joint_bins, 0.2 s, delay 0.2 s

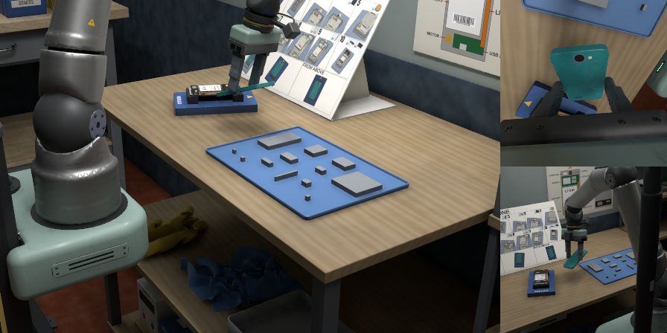R joints -37 17 -32 110 19 68 67, 442 100 101, -19 13 -97, -94 -32 14, 59. Torso joints 382. Camera -277 -1045 531, 49 76 -42, 84 -54 0

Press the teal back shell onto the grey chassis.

133 145 147 107 138 145 92 113 128
